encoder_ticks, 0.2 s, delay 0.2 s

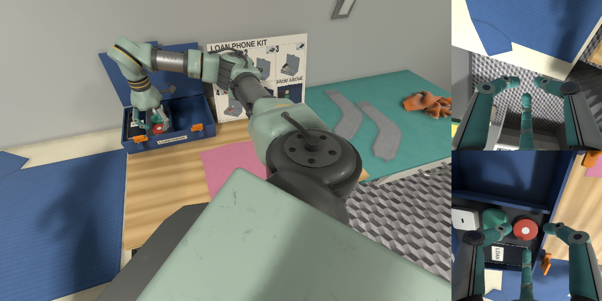R joints 76 47 -70 88 -143 124 55, 542 -316 93, -1 0 -100, -51 86 0, 59, tips 0 -37 147, 33 21 147, -31 18 146. L joints 123 49 -106 84 -115 127 -92, 510 343 309, 0 0 -100, 16 -99 0, 28, tips 0 23 146, 19 -11 146, -19 -11 146. Torso joints 381. Base. Head -56 52. Camera 69 -62 548, 34 -51 -79, -83 -56 0
2916,2582,1252,3049,419,3458,2668,59,0,-37,147,33,21,147,-31,18,146,3449,2601,841,3001,744,3491,1006,28,0,23,146,19,-11,146,-19,-11,146,381,0,0,2048,1412,2643

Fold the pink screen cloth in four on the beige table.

2948,2559,1247,3216,445,3507,2688,54,0,-36,146,30,18,147,-30,17,146,3315,2582,979,3175,733,3446,1620,30,0,23,146,20,-12,146,-20,-12,146,381,0,0,2048,1412,2643
